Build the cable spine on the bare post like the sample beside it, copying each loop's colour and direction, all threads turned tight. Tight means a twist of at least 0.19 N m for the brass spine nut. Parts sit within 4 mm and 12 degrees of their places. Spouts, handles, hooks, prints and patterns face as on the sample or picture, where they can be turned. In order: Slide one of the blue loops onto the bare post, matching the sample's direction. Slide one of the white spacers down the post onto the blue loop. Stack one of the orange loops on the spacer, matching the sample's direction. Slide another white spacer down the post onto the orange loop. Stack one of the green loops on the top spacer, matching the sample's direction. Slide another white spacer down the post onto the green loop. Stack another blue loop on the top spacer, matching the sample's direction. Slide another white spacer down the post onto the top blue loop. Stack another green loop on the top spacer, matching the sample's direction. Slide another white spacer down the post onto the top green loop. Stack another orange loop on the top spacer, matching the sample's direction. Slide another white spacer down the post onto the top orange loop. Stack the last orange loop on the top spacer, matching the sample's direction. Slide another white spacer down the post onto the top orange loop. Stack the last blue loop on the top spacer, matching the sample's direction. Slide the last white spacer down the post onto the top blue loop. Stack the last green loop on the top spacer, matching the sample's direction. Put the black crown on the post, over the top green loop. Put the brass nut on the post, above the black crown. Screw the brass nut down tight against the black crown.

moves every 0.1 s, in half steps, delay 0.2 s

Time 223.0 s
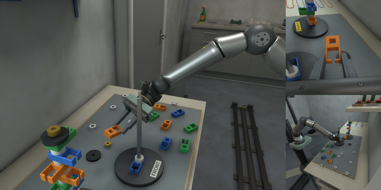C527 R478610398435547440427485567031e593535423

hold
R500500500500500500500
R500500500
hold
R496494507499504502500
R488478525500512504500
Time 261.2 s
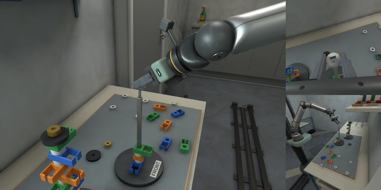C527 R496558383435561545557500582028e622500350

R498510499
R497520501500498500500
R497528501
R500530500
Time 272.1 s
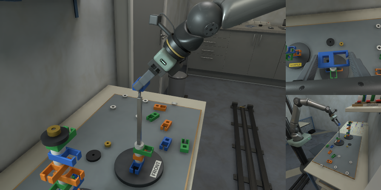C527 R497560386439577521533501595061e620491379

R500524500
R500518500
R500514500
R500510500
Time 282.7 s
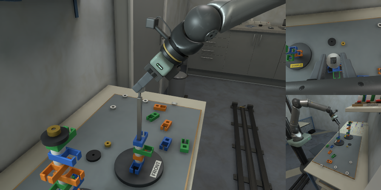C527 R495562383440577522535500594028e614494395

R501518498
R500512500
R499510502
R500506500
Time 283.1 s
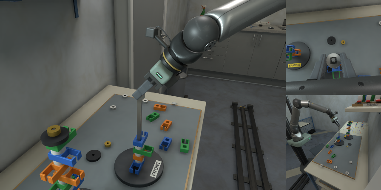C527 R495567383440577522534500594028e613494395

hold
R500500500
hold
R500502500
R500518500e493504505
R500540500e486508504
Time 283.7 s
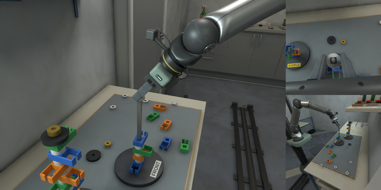C527 R495568383440577522535500594028e613495395

R499568502
R500588500
R500598500
R500600500
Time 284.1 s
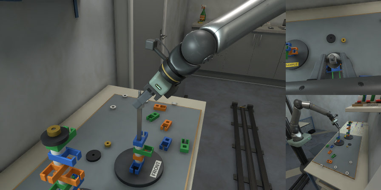C527 R495576383440577522535500594028e610496395

R501592498
R501576498
R500548500e479518493
R500526500e488510500
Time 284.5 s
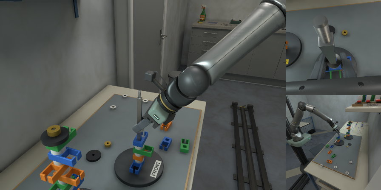C527 R495598383440577522535500594028e602502390

R502510501
hold
hold
R500500500500500500540
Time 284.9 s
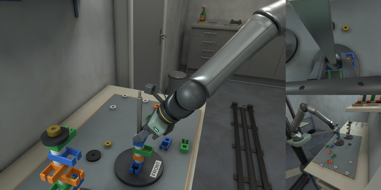C527 R495605383440577522535500594028e599505389

R500500500500500500540
R500500500500500500532
hold
hold
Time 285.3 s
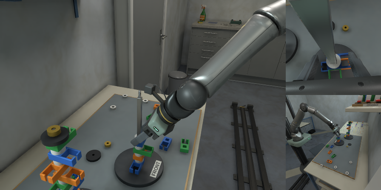C527 R495605383440577522535500594069e599505389

hold
R505494498
R515480494
R529474498500502500500
R542476515500504500500
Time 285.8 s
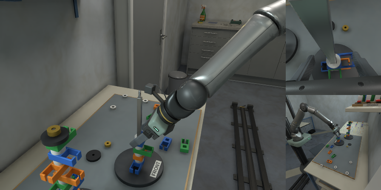C527 R496605383440577522535500594078e600504389

R554490539500508500500
R561508567500514500500
R561524583500516500500
R555532593500516500500
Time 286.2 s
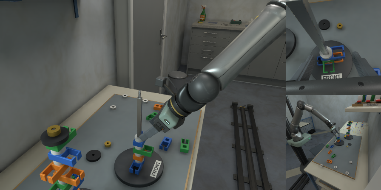C527 R504600386440577524538500593078e607498389

R543534598500516500500
R533534601501516498500
R522536604501516498500e486512533
R513534608500518500500
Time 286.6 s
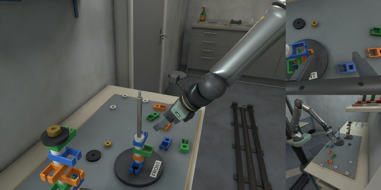C527 R516606406443576531549500587078e611495391

R504534608500518500500
R496532605500514500500
R489532604500514500500
R487534601500514500500
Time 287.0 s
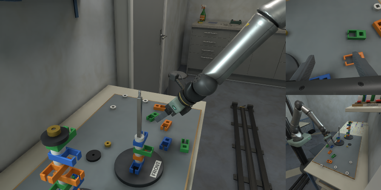C527 R519614430448577538559500580078e606499399

R488534578500512500500
R492532551
R496522523502502501500
hold
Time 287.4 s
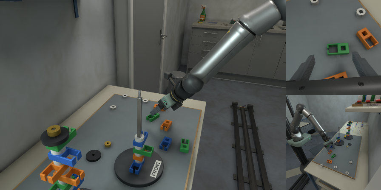C527 R516621451453577543567500574078e599507407

R498502499
hold
R500500500
R497504505
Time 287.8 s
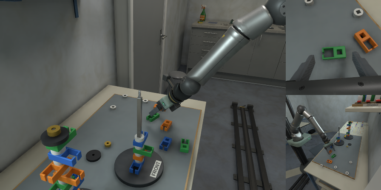C527 R516624454453576544568500573078e597509409

R490514510
R482530515498502499500
R479544520
R483544518
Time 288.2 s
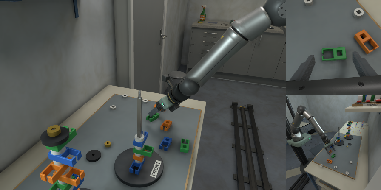C527 R515626455453576544568500573078e596511410

R491532508
R497516501
hold
R500502500499500502500
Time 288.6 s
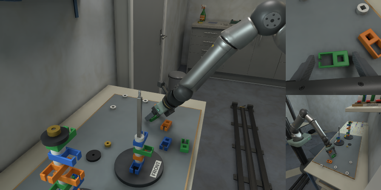C527 R511634458454577544569500573078e591518414

hold
hold
hold
R500500500500500500460
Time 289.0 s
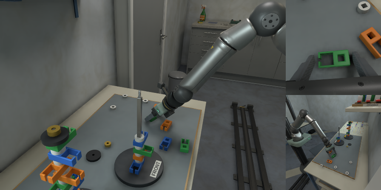C527 R511635458453577544568501573078e591518415

R500500500500500500460
R500500500500500500460
R500500500500500500490
R500492500500500500490
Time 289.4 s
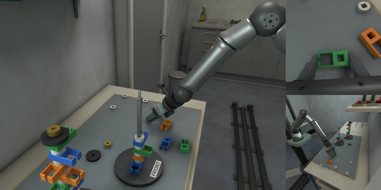C527 R511635458453577544568501573061e591518415

R500478500500500500490e504486481
R496458491500498500500
R489438475500496500500
R482424462501494498500
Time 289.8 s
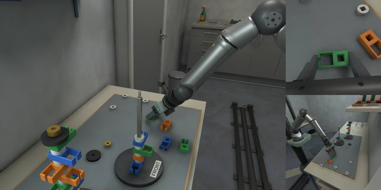C527 R511632458453577543568501573061e592517413

R476420450501492498500
R470420444500492500500
R469420441500492500500
R468422438500490500500
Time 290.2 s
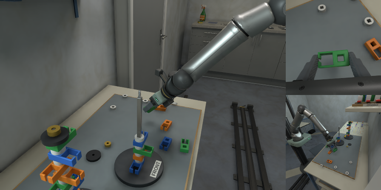C527 R507615449451577541565500576061e597509407

R469424437500490500500
R471424438500490500500e526480503
R473424434500490500500
R473424434500490500500
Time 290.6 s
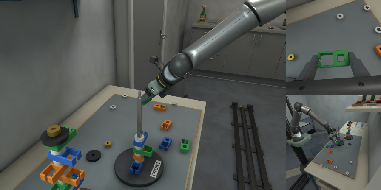C527 R500598435448577538559500581061e604502407

R472426431500488500500
R475428431500488500500
R478428430500488500500
R480430425500488500500
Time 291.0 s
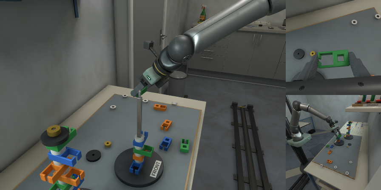C527 R494582420446577533552500585061e608499406

R481434423500490500500
R486436419500488500500
R492442413500486500500
R502454411500488500500e508494482
